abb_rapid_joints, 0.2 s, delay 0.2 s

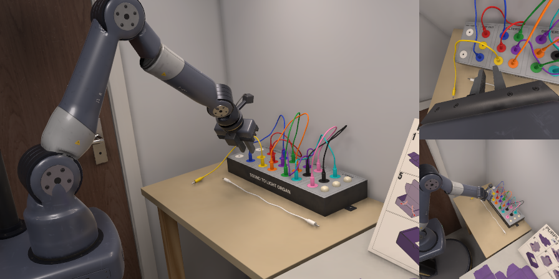R joints -11 40 90 45 23 -63, 610 164 124, 48 37 -80, 59 -81 -2, 19. Torso joints 535. Base. Camera 61 -956 554, 34 89 -30, 91 -39 -11
MoveAbsJ [-10.5,39.7,89.8,45.3,22.6,-63.2], vmax, fine, tool0;
g_MoveTo 19.4;
Set_torso [535.1];
Set_base [0.0,0.0,0.0];

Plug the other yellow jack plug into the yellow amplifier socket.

MoveAbsJ [-18.5,42.0,79.1,10.0,43.8,-15.7], vmax, fine, tool0;
Set_base [0.1,-0.1,0.0];
